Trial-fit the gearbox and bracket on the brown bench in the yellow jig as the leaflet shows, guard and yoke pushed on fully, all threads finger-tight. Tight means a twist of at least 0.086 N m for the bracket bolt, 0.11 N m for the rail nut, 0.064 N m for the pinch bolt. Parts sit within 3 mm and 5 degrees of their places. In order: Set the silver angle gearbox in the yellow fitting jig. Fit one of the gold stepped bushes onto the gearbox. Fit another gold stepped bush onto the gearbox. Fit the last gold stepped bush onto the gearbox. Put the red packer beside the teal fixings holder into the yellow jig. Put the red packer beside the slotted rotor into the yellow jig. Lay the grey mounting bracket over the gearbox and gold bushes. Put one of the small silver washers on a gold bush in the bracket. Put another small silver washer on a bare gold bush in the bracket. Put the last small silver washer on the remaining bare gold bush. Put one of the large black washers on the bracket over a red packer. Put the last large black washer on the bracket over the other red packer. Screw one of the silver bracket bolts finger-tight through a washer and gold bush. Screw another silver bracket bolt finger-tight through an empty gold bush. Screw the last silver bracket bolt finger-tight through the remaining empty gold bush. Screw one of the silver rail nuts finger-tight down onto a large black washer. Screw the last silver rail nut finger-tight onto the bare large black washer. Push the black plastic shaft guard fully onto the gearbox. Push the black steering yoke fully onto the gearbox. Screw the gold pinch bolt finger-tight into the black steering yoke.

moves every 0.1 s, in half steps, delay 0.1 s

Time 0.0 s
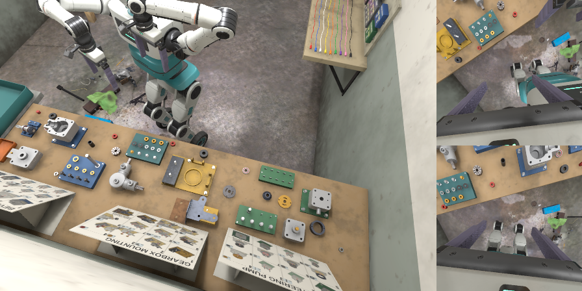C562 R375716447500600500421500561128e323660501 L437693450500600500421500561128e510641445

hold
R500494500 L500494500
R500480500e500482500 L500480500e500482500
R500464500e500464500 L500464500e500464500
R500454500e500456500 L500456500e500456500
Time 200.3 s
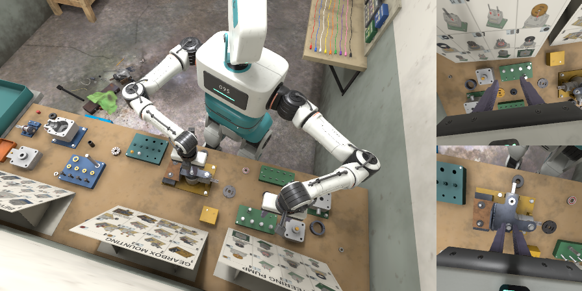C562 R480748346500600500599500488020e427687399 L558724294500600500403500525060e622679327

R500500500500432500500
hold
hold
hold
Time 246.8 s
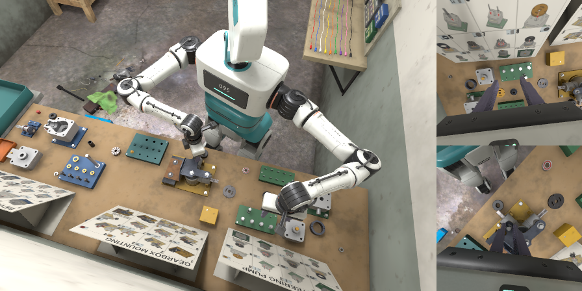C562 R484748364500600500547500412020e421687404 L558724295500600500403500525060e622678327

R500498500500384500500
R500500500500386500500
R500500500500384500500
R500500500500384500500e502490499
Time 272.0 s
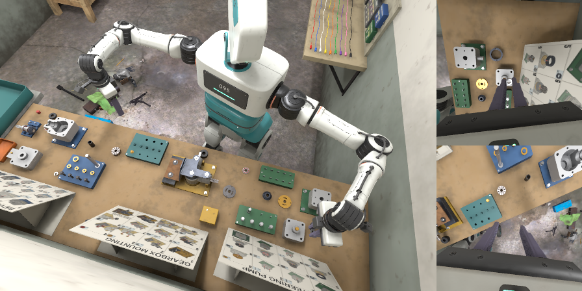C562 R394724410500600500432500574060e402680480 L592732285501600499491499400016e638680342

L386500551501516502500
Re502500499 L386500551501516502500e456500452
Re502500499 L386500551501516502500e446498449
L386500551501516502500e436502444
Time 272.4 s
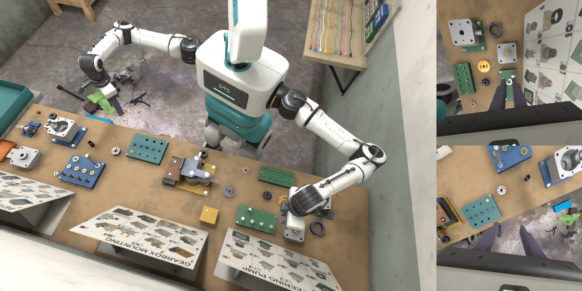C562 R394724410500600500432500574060e402680480 L567732296501600499479500402016e630681333

L386502551501516502500e426504443
L387500550501518502500e418502445
L387498550501518502500e407500450
L388500552501516502500e400500454
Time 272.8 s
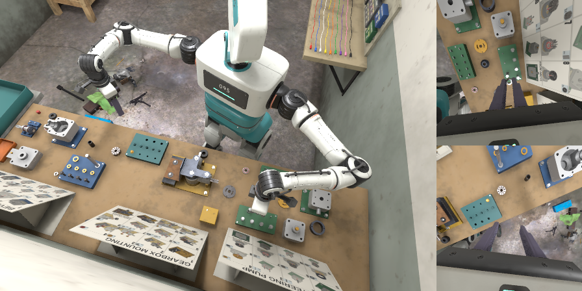C562 R394724410500600500432500574060e402680480 L542732307500600500466500406016e613682321

L386500551500516500500e393500461
L386500551500516500500e385500468
L387500550501516502500e385498478
R500500500 L387500550499516503500e390480491
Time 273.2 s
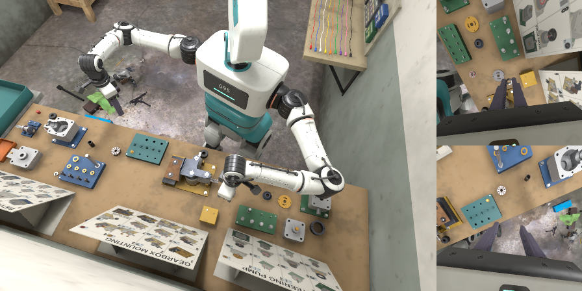C562 R394724410500600500432500574060e402680480 L517732319501600500455501411016e589681313

L387500550499516503500e391472500
L386500551499516503500e386478511
Re503498501 L386500551501518502500
L387500550501518502500
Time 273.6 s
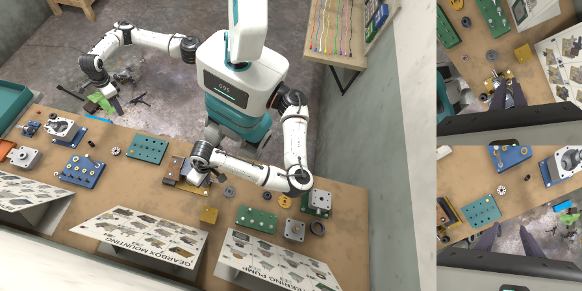C562 R394724410500600500432500574060e402681480 L492732330501600500444500417016e563677312

L387500550499516503500
L387502550499516503500
L392508547499516503500
L418530535499512503500
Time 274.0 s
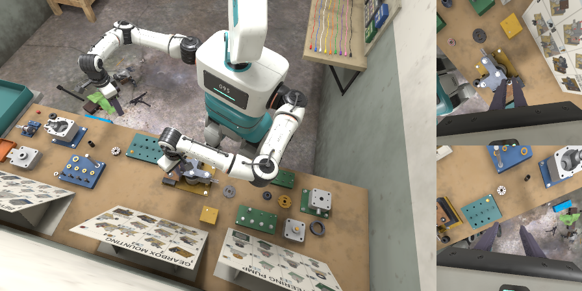C562 R394724410500600500432500574060e402680480 L467732341501600500434501425016e538676321

L449552520499508503500
L477566508e483528511
L492568503
L498558501
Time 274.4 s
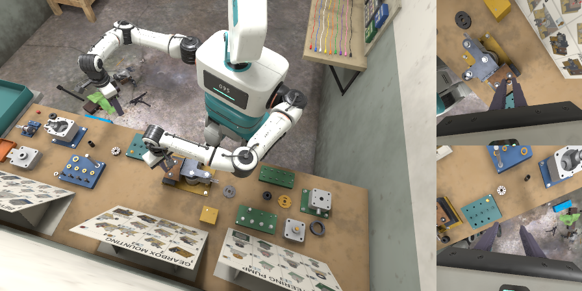C562 R394724409500600500432500574060e402680480 L455742347501600500430500429016e527680328

L500544500
L501524497
L501510497
L500504500
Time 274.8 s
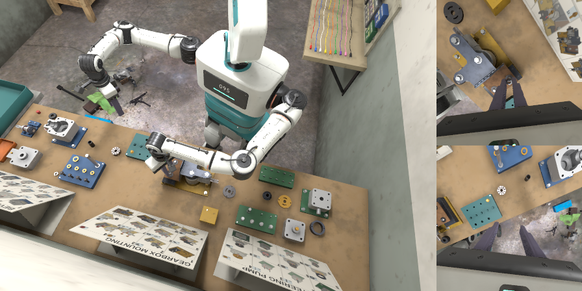C562 R394724410500600500432500574060e402679480 L454752347500600500430500429016e527685328

hold
hold
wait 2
L499508503
L496516505
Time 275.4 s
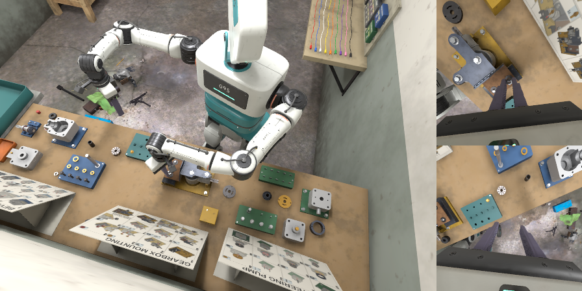C562 R394724410500600500432500574060e402679480 L454752347500600500430500429016e527686328

L496520505
L498520501
L500518500
L500514500
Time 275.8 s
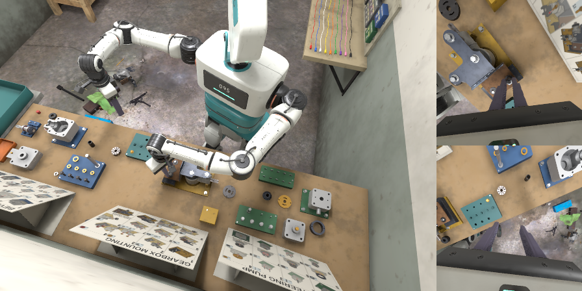C562 R394724410500600500432500574060e402679480 L454756348500600500430500429016e527688329

hold
hold
hold
L501504502500550500500
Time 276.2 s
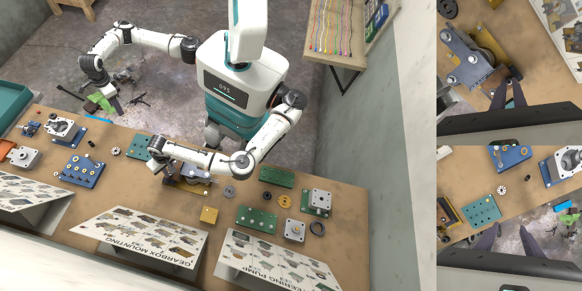C562 R394724410500600500432500574060e402679480 L454757348500600500430500429016e527689329

L503504501500598500500e497494499
L503504501500616500500
L503504501500618500500
L502504499500620500500e502498499
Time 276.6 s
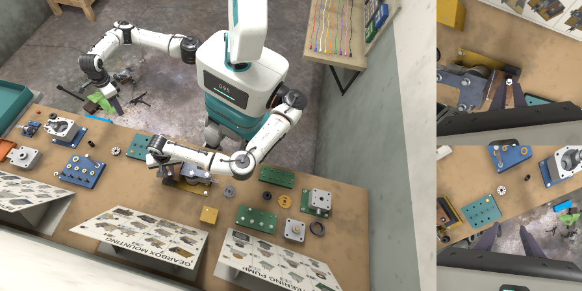C562 R394724410500600500432500574060e402680480 L454758348500600500401500489016e527688329

L500504500500620500500
L500504500500620500500
L499504498500620500500e502496499
L499504498500618500500
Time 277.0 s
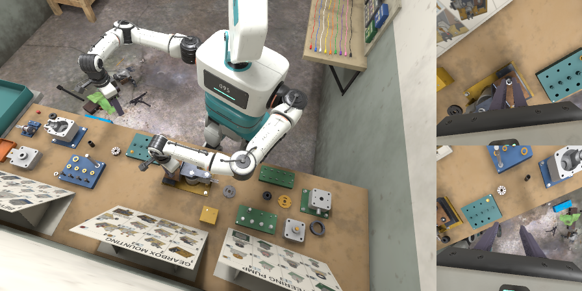C562 R394724410500600500432500574060e402679480 L455758348500600500429500571016e527688329

L499504498500618500500
L497504499500620500500e498496501
L497504499500620500500
L497504499500620500500
